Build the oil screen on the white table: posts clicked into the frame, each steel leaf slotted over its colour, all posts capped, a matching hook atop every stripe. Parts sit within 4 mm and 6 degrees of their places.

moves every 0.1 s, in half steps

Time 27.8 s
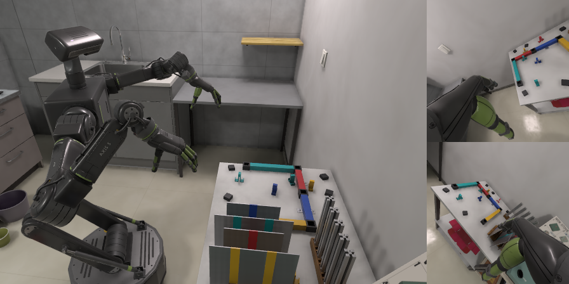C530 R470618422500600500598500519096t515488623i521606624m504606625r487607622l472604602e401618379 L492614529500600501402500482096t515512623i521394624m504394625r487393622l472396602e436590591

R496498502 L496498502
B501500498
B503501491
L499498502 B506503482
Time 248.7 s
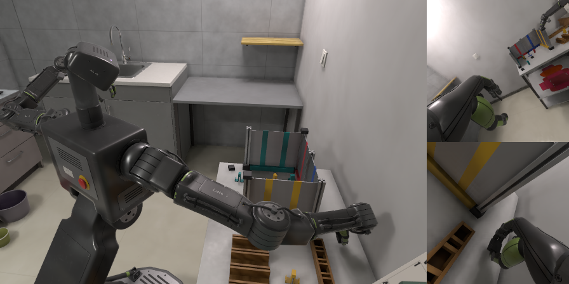C530 R610680410520598499510499599024t515527624i523566625m507566625r490540563l479540557e532621364 L377611552534594502406535494044t515483624i523424625m506424625r490460566l479461560e303611498

R495396506502504501500i498478492l501501498
R494390508r500500497l500501498
R491388516500502503500r500500497l500500498
R487392523
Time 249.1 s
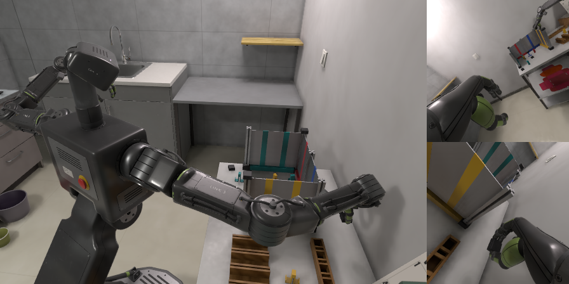C530 R608657412519598499512499599024t515527624i524565625m507566625r490540559l479540554e531612360 L377611552534594502406535494044t515483624i523424625m506424625r490460566l479461560e303611498

R479398534500502500500r500501497l500500498
R471402545
R463406549500502500500
R455414549r499501499l500501499
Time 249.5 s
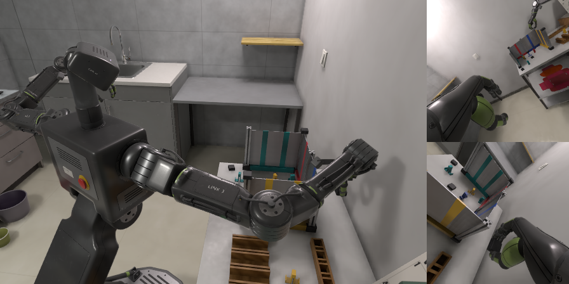C530 R601637421519598498514499599024t515527624i524565625m507566625r490541557l479540552e531608359 L377611552534594502406535494044t515483624i523424625m506424625r490460566l479461560e303611498

R448436546
R444460541501500498500
R455488529t506542480r500502499l500501499
R471508518500498500500
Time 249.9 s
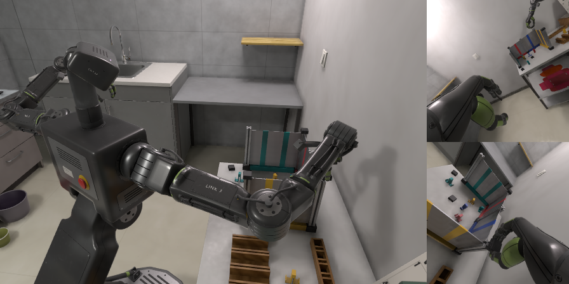C530 R591630428520598498514500599024t515527624i524565625m507565625r490542556l478542551e530605357 L377611553535594502406535494044t515483624i523424625m506424625r490460566l479461560e303611498

R486510509
hold
R500500500
hold
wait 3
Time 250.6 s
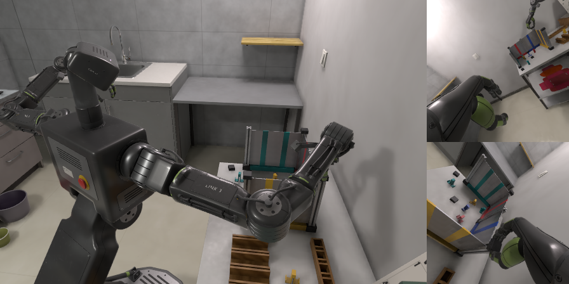C530 R590632429520598498513500599024t515527624i524566625m507565625r490543556l478542551e529605356 L377611553535594502406535494044t515483624i523424625m506424625r490460566l479461560e303611498

R501500498
hold
hold
hold
R497504500501500498500
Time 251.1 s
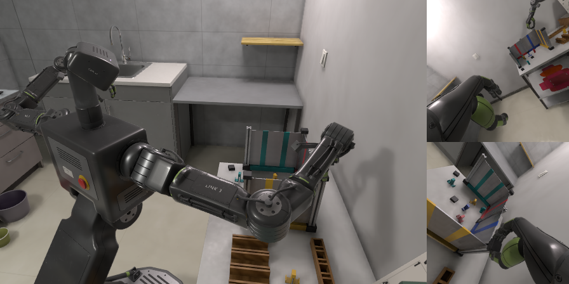C530 R590632429520598498513500599024t515527624i524566625m507565625r490543556l478542551e529605356 L377611553535594502406535494044t515483624i523424625m506424625r490460566l479461560e303611498

R497510500501498498500
R498512499
R500510500
hold
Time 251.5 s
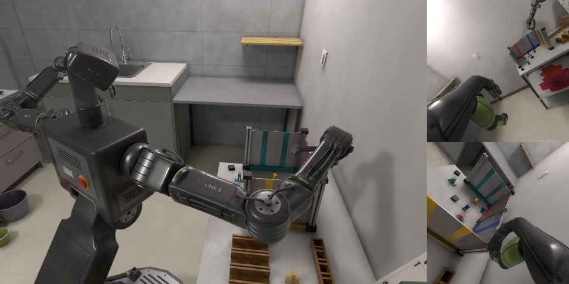C530 R590634429520598499512499599024t515527624i524566625m507565625r490543556l478542551e529604355 L377611552535594502406535494044t515483624i523424625m506424625r490460566l479461560e303611498

R499502502
hold
hold
R500504500
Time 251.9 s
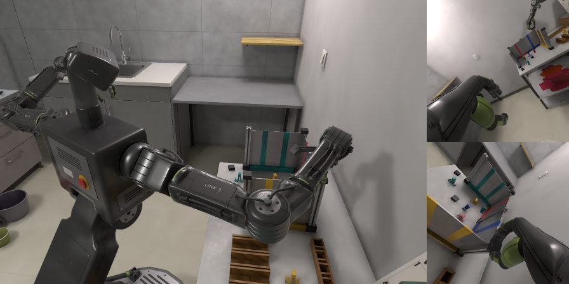C530 R590634429520598498512499599024t515527624i524565625m507565625r490543556l478542551e529604355 L377611552535594502406535494044t515483624i523424625m506424625r490460566l479461560e303611498

R499510502
R499516502
R500520500
R501526498
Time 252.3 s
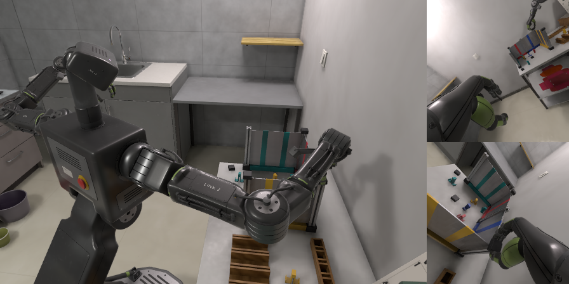C530 R589636429521598499512498599024t515527624i524565625m507565625r490543556l478542551e528603354 L377611552535594502406535494044t515483624i523424625m506424625r490460566l479461560e303611498

R501528498
R500524500
hold
hold
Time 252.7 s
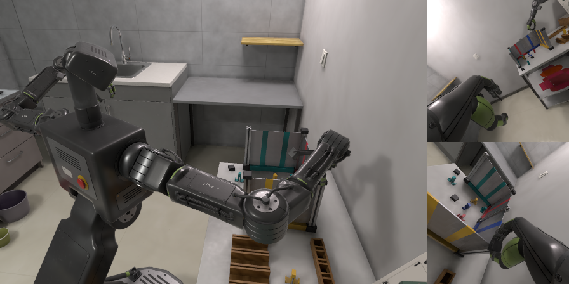C530 R589636429522598499513498599024t514527624i524565625m507566625r490543556l478542551e528603353 L376611552535594502406535494044t515483624i523424625m506424625r490460566l479461560e303611498

R503510500t504533487i498484495m499484494
R503500500t501512497i499494498m499494498
R503500500t500499500i500501500m500501500
R500498500t500497500i500503500m500503500
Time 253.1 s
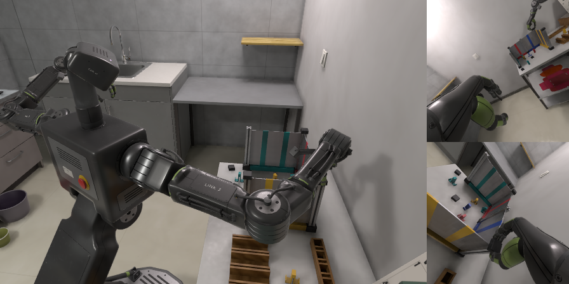C530 R589636429520598499512499599027t514525624i524567625m507567625r490543556l478542551e528604354 L377611553535594502406535494044t515483624i523424625m506424625r490460566l479461560e303611498

R500486500t500496500i500505500m500505500
R500472500t500490500i500512500m500511500r500498504l501498503
R500458500t501491500i500509500m499508500r500499504l500499503
R500452500t501495500i500505500r500498507l500499504
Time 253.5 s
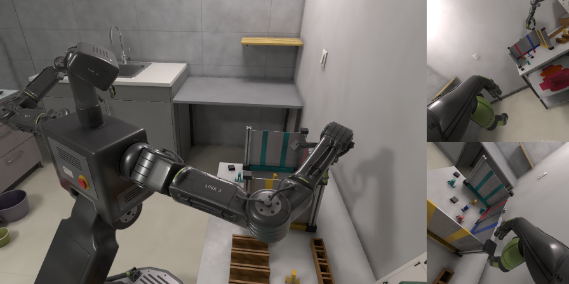C530 R589630429520598498512499599046t515516624i524577625m507577625r490541559l478541553e529605356 L377611552535594502406535494044t515483624i523424625m506424625r490460566l479461560e303611498

R500462500t501500500l500499502
R502474501r500500504l501497504
R500488500r500500502l501498503
Rr500500502l501499503
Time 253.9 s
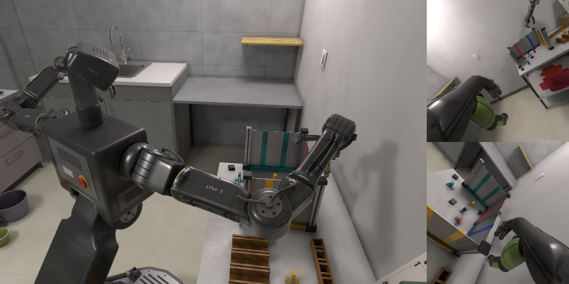C530 R589625429520598498512499599045t515517624i524577625m506577625r490541564l479538557e531606358 L377611553535594502406535494044t515483624i523424625m506424625r490460566l479461560e303611498

hold
Rr500500502
Rl500500501
B502503496
B506509487
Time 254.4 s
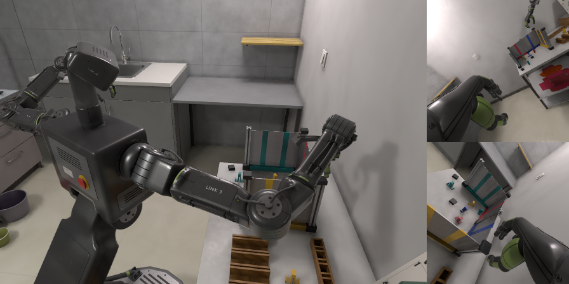C530 R589626428520598498513499599045t515517624i524577625m506577625r490541566l479538559e530606358 L378611553534594502406535495044t515483624i523424625m506424625r490460566l479461560e303611499

B510516477
B514523468
B519529459
B523534451
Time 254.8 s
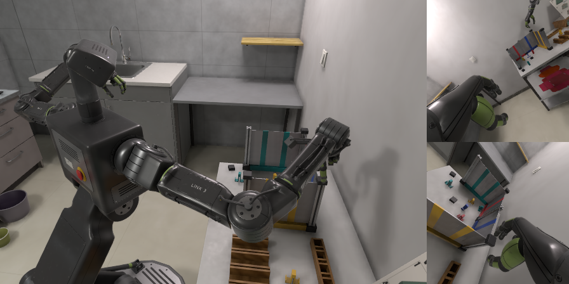C530 R584625421520598496523499597045t515517624i524577625m506577625r490541566l479538559e520606357 L387611568535594499406535505044t515483624i523424625m506424625r490460566l479461560e307611519

B526538444
R503500502 B530543437
B533546431
B535549427
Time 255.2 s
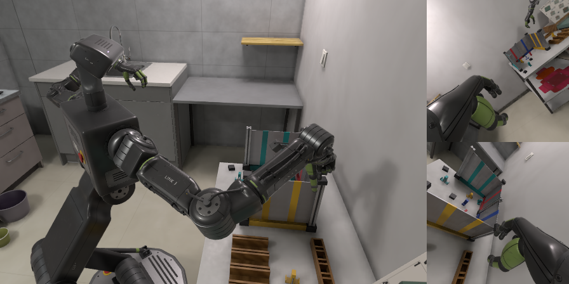C530 R575625410519598493541499591045t515517624i524577625m506577625r490541566l479538559e500606360 L410611591534594492409535523044t515483624i523424625m506424625r490460566l479461560e320611557

B537552423
B539554420
B540555418
B540555418
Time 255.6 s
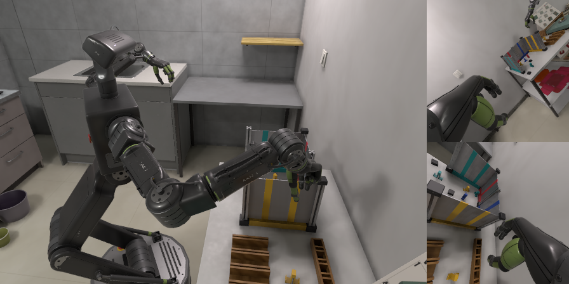C530 R560625399517598488562499579045t515517624i524577625m506577625r490541566l479538559e476606367 L443611615531594484417535544044t515483624i523424625m506424625r490460566l479461560e347611602

B539555418
B538553420
B537551423
B536550426
